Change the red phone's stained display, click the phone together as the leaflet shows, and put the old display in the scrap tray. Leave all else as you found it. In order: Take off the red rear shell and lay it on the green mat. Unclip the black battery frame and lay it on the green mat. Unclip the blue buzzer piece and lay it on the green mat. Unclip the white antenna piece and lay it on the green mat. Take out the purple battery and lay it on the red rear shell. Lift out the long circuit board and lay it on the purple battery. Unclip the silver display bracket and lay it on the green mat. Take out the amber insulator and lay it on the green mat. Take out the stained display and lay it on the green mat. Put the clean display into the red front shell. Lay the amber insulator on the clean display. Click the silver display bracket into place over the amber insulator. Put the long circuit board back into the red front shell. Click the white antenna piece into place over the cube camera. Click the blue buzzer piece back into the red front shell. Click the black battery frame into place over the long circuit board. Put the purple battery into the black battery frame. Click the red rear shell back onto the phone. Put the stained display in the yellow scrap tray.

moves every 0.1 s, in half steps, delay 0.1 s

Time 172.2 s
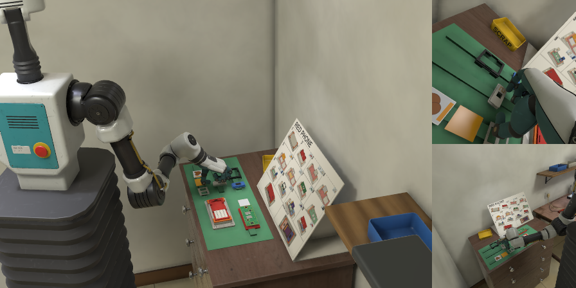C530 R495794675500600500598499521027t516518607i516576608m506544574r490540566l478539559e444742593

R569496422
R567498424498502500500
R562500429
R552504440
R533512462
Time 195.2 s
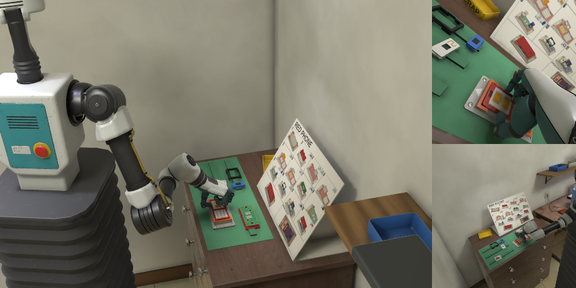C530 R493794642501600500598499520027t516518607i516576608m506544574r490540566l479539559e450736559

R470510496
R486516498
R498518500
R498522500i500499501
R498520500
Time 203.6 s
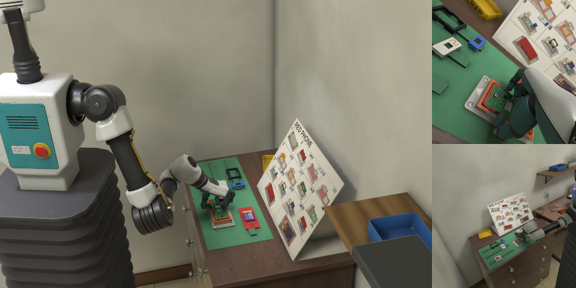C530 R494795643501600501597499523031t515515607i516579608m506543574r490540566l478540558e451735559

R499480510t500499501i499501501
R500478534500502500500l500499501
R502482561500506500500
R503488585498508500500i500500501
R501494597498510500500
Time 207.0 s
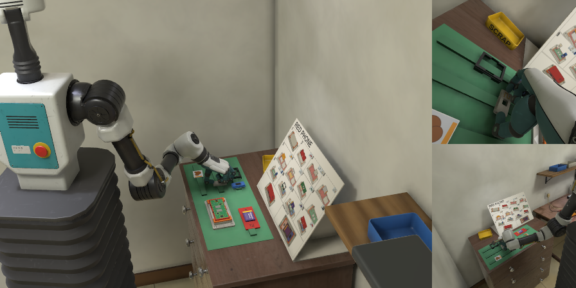C530 R496797681501600500600499510025t516519607i516575608m506543574r490540566l479539560e442740603

Rt500504499m500500497r500500497l501500497
Rt500506499i501494499m500500497l501500497
Ri501494499m500500497r500500497l501501497
Rt500507498i501493498m500500497r500500497l501500497
Rm500500497l500500498
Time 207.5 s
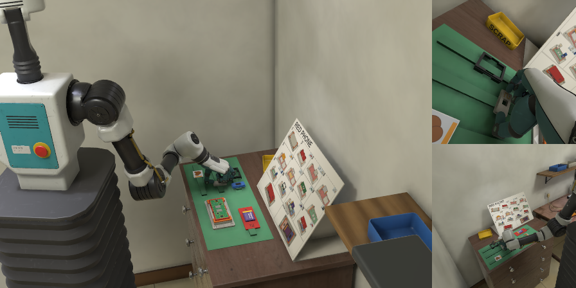C530 R496797681501600500600499510025t516519607i516574608m506543571r490540563l479539557e442740603

R498494500m500500497r500500497l500500498
R496484497
R497470492m500500497r500501497l500501498
R496458469500498500500
R493454443500496500500
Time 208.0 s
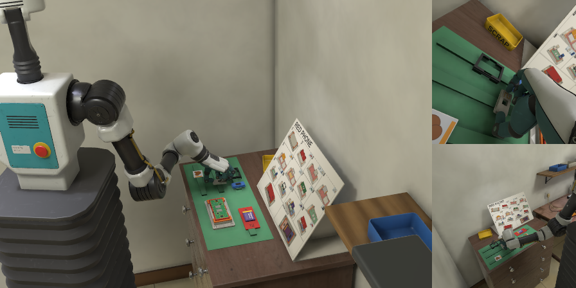C530 R496795681501600500600499510025t516519607i516575608m506544566r491540559l479540553e443741602

R491470414500492500500m500501498r499501499l500501499
R489488398500490500500
R488496395500488500500
R490498406500490500500m500501499r500501499l500501499
R493506434500494500500
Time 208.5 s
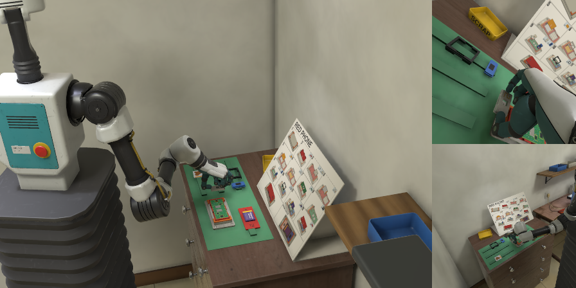C530 R494789661501600500599499516026t516519607i516575608m506544563r490541557l478541552e448740576

R495512465
R497508490498498500500
hold
hold
hold
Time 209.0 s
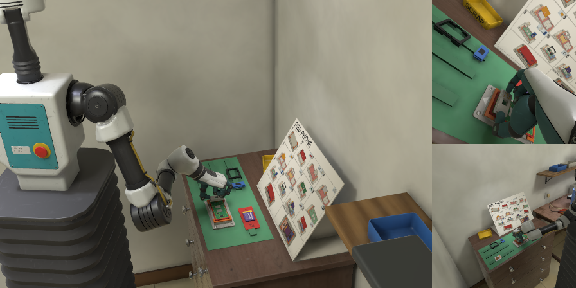C530 R493791649501600500598499521026t516519607i516575608m506545563r490542556l478542551e449738565

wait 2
R498498502
hold
R497498504
hold
R498498502
hold
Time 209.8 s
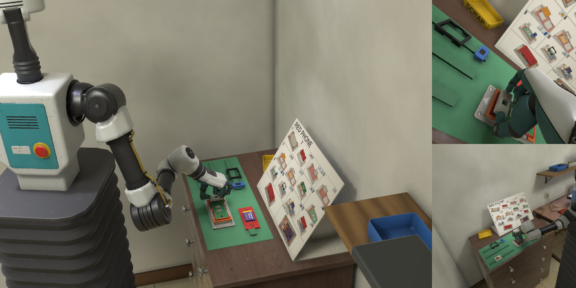C530 R493791649501600500598499521026t516519607i516575608m506545563r490542556l478542551e449738565

R498500500
R496504499
R496508499
R498508500
R500504502
R498502502
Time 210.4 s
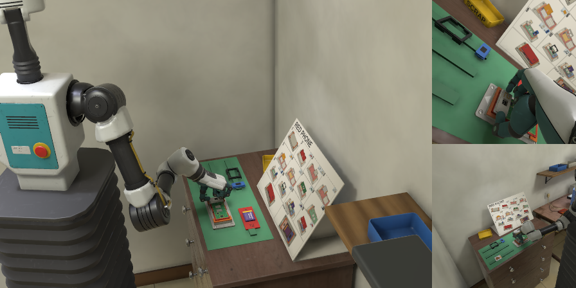C530 R493793649501600500598499521026t516519607i516575608m506545563r490542556l478542551e448738565

hold
hold
R498506500t500508498i502491497r500501500
R498512498t500511497i502488496
R496518497
R497522496
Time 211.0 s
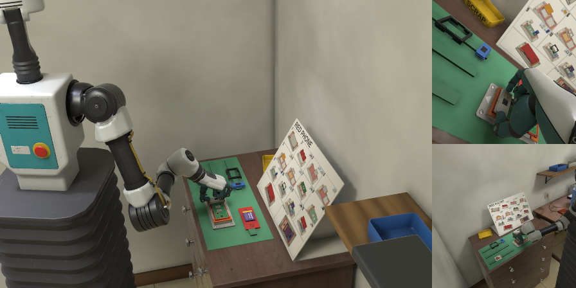C530 R493793649502600500598498521026t516519606i517575607m506545563r490543556l478542551e448738565

R497522496
hold
hold
hold
R498514498t502517496i503481494m500500501l500500501
R498508498t502523493i504477491
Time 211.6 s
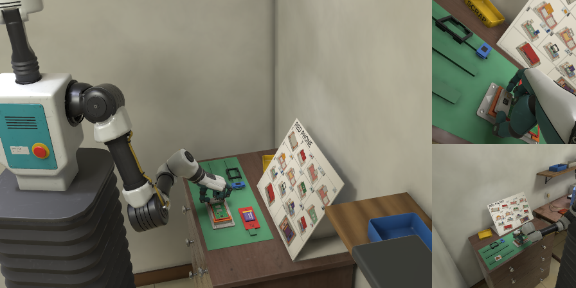C530 R492793649502600501598498521026t516520606i517576607m506545563r490543556l478542551e448738565

R500502500i504476491
R500498502t501518495i502481494
R500498502t500506498i500494498
Rt499499499i500502499
Rt500497500i500504501
Rt499496501i499504502
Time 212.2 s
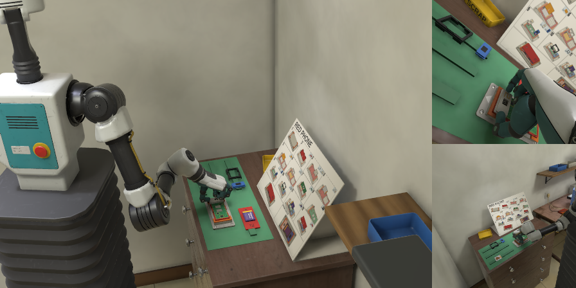C530 R493793649501600500598499521026t516519607i517575607m506545564r490543556l478542552e448738565

Rt500497502
Ri500501501
hold
Rt500498501
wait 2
Rt500497501
R498498502
R499488504
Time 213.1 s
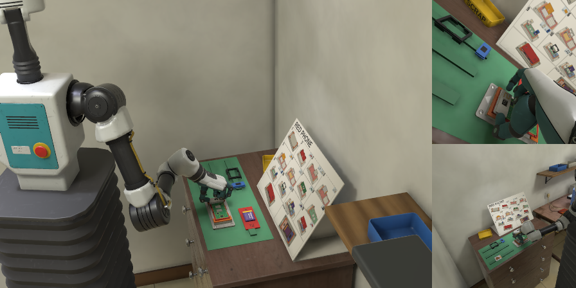C530 R493793649501600500598499521031t515517608i516579609m506545564r490543556l478542552e448738565

R506478513m500499504r500499502l501498502
R525482540i499500500m500498507r500498506l500499503
R546490567m500498508r500499505l501498505
R557496584m500500506r500499503l500499503
R563498591m500500504r500500502l500500502
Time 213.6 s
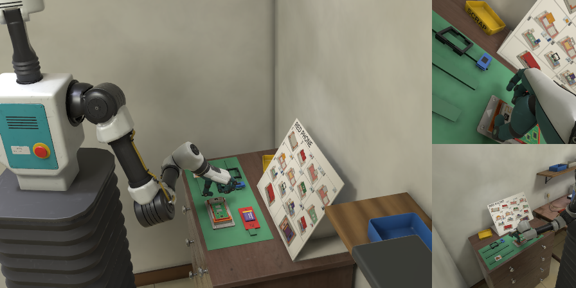C530 R496790654501600500598499521032t516514608i516579609m506544569r490541560l478541554e452739573

R561502587r500500502l500500502
R555506576r500500502
R532516547r500500502
R511522522r500500502l501500501
R499514504
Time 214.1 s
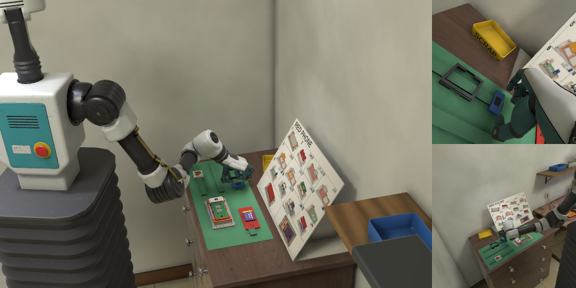C530 R513793676501600499598500521032t516514608i515579609m506543574r490541564l478540558e456737597

Rr500499501l500500501
Rr500499501l500499501
R498498498
R498500500
R498504500
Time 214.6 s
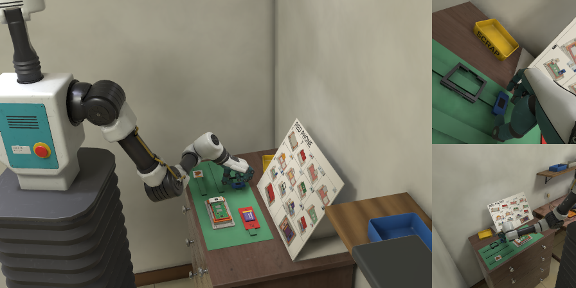C530 R513795677501600500598499521032t516514608i515579609m506543574r490540566l478539559e456737598

R498508500
R498508500
R498504500
hold
hold
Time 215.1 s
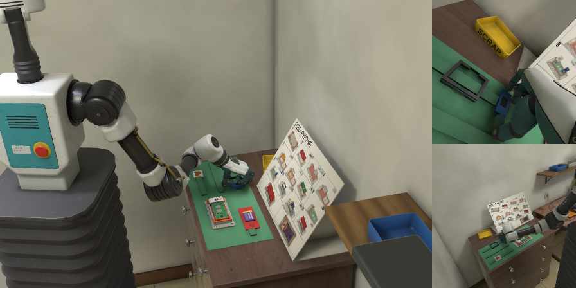C530 R513797677501600500598499521032t516514608i515579609m506543574r490540566l479539560e455737598

Rt501504498i501495498
Rt501505498
hold
Rt500505499i500496500
Rt500502499i500498499r500500499
Rt500504499i501496499m500500497r500500498l500501498
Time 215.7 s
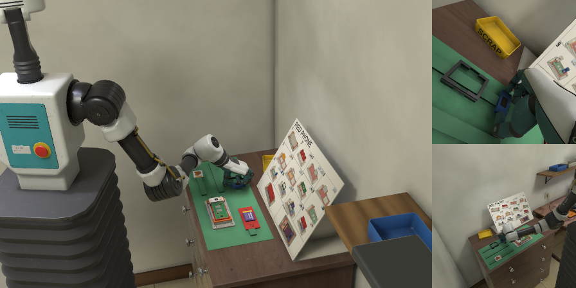C530 R513797677501600500598499521025t516519607i516575608m506543574r490540566l479539560e455737598

Ri501495498r500500497l501500497
Rt500506499i501494498m500500497r500500497l501501497
Ri501493498m500500497r500500497l501501498
Rm500500497r500500497l500500498
Rm500500497r500500497l500500498
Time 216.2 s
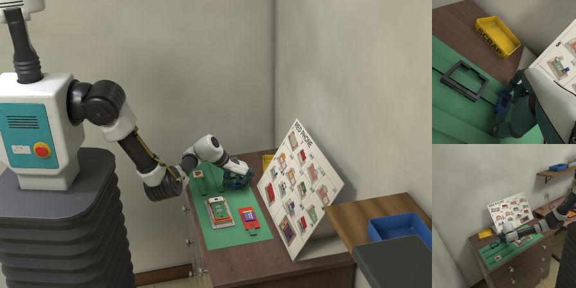C530 R513797677501600500598499521025t516519607i517574607m506543570r490540562l479540556e455737598

hold
Rm500500497r500501497l500501498
hold
hold
R498496498m500501498r499501498l500501498
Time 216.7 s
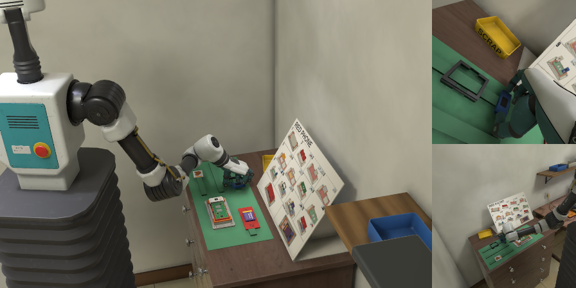C530 R513797677501600500598499521025t516519607i517574607m506543565r490541558l479541553e455737598

hold
hold
R498498500t501507498m500501498r500502499
R498490500
R498478498
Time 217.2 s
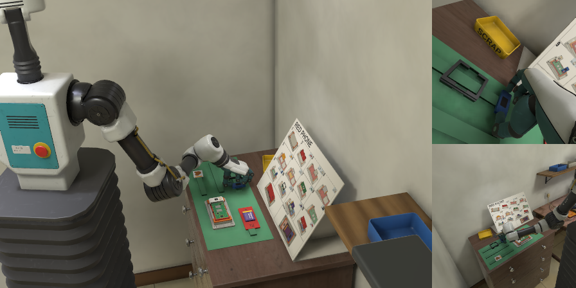C530 R513797677501600500598499521026t516519607i517574607m506545563r490542556l478542551e455737598

R494466485
R487456464
R478460437
R471476413
R467494401
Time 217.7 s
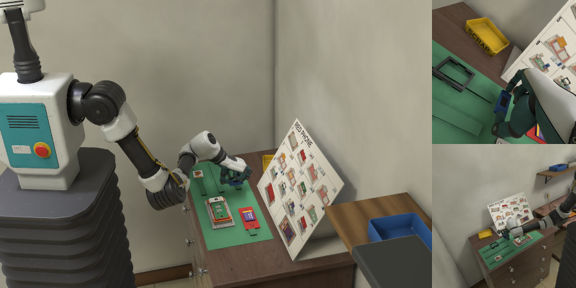C530 R510789667501600500598499521026t517519607i517575608m506545562r490543556l478542551e458737588

R467498397
R467498397
R467498397
R469498401
R469498411
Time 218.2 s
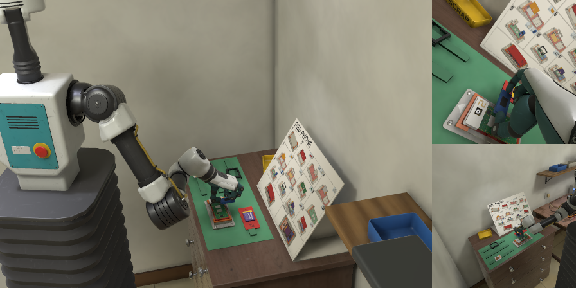C530 R502788639501600500598499521026t517519607i517575608m506545562r490543556l478542551e462729558

R475504430
R485510460
R494510483
R497506496
hold
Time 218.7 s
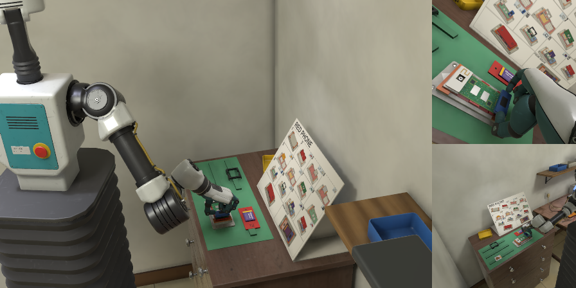C530 R498790626501600500598499521026t517519607i517575608m506545562r490543556l478542551e464721543

hold
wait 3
R499498504
hold
R499498504
Rt499506499
